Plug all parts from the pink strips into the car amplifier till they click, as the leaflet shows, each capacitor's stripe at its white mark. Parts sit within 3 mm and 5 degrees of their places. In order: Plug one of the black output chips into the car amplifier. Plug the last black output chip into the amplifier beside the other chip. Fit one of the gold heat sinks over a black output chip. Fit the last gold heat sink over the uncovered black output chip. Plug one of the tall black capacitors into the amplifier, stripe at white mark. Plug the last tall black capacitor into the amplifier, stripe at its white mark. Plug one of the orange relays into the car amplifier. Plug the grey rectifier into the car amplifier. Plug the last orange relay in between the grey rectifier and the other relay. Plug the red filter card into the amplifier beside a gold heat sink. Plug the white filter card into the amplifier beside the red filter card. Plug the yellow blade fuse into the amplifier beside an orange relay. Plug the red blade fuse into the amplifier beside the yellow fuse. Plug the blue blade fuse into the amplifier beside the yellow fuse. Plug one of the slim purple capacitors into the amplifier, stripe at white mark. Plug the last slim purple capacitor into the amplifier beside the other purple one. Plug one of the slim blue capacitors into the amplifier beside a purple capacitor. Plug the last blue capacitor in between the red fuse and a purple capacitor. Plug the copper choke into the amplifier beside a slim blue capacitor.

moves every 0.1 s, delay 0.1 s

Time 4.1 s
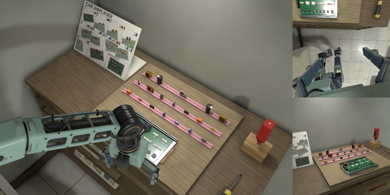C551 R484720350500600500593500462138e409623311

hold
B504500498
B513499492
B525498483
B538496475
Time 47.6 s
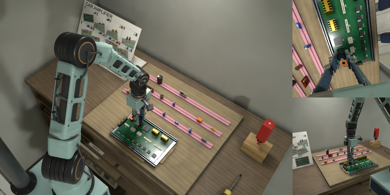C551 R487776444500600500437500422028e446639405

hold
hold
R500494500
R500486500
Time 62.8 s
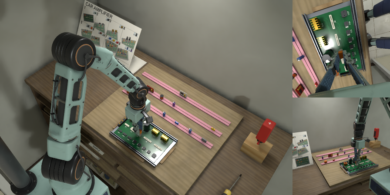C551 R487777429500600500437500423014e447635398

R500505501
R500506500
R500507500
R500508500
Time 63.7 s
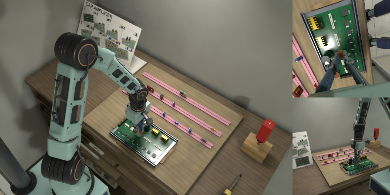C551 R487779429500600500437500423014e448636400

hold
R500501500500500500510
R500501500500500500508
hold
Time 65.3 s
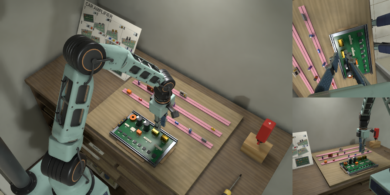C551 R514764426499600500437500423022e456636396

R550506494
R549507494
R551509494
R550511494
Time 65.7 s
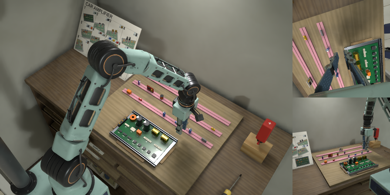C551 R536767424499600500437499423022e470645400

R549514495
R540516496
R526517497
R513514499
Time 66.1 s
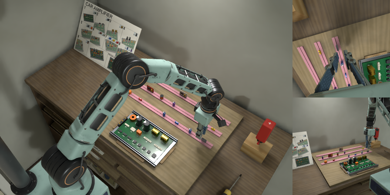C551 R557773422499600500437499423022e486657401

R505510500
R501505500
R500502500
hold
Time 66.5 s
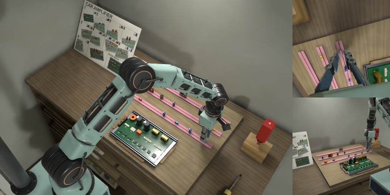C551 R561778421500600500437500423022e489661402

hold
hold
R499504500
R499509500
R500512500
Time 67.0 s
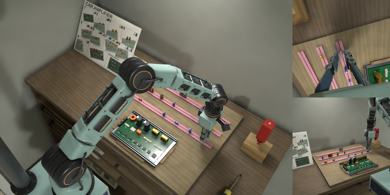C551 R561779421500600500437500423022e489661402

R500510500
R500508500
R500506500
hold
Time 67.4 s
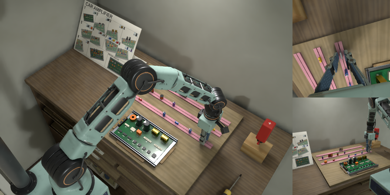C551 R561783421500600500437500423022e490664402

R500501500
R500500500500500500478
hold
hold
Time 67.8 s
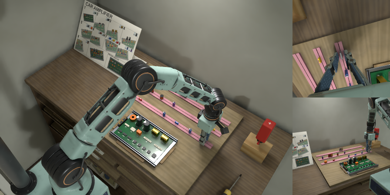C551 R561784421500600500437500423014e491664403

hold
hold
hold
hold
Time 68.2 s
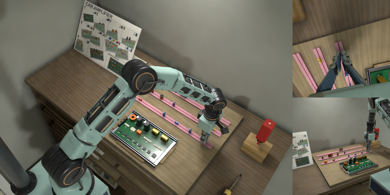C551 R561784421500600500437500423005e491664403

R500496500
R499491500
R493486501
R484482504
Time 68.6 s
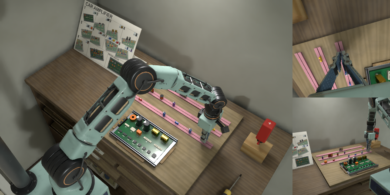C551 R560781421500600500437500423005e490663402

R471479507
R460478509
R455481510
R453484510
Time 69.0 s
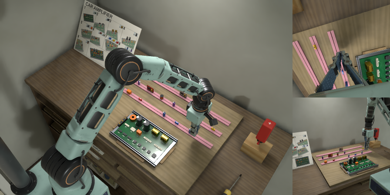C551 R546772425501600501437501423005e479652402

R452486511
R451487511
R451489511
R452491512
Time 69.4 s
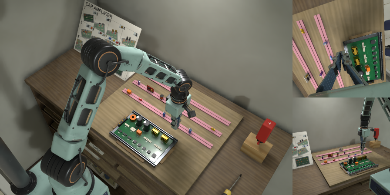C551 R525766429501600500437501423005e464641400

R451493512
R451495511
R452497511
R451499511
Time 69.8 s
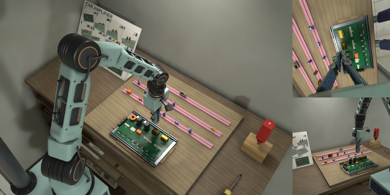C551 R503763434501600500437501423005e451634396

R450503512
R452508511
R455517510
R461524509
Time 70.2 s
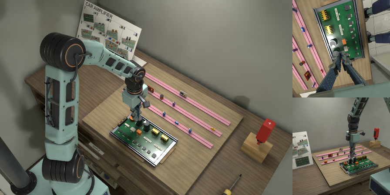C551 R481765439500600500437500423005e441631394

R476525506
R488523503
R497516501
R500509500
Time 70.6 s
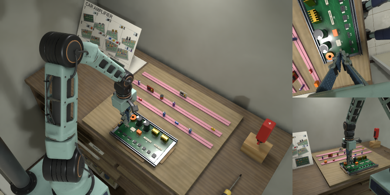C551 R472776441500600500437500423005e438635400

hold
R500501500
R500500500
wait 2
R500501500
R500502500
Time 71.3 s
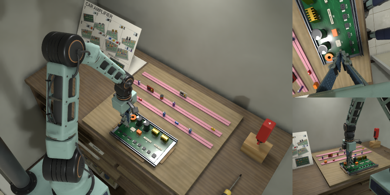C551 R472777441500600500437500423005e439636402

R500504500
R500505500
R500505500
R500505500
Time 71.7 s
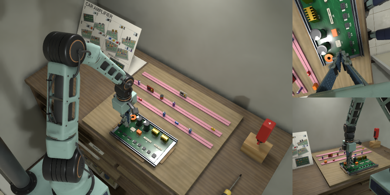C551 R472779441500600500437500423005e440636403

R500505500
R500505500
R500506500
hold
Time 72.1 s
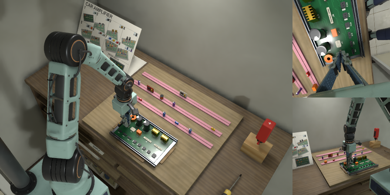C551 R472780441500600500437500423005e440637404

R500504500
R500502500
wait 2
R500502500500500500510
hold
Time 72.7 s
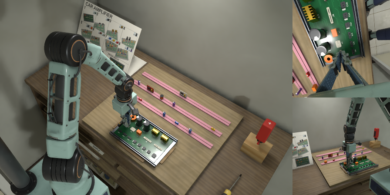C551 R472780441500600500437500423005e440637404

hold
hold
R500495500
R500487500
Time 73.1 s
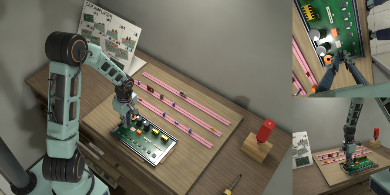C551 R472780441500600500437500423016e440637404

R500480508
R500476522
R500479535499500500514
R500487543
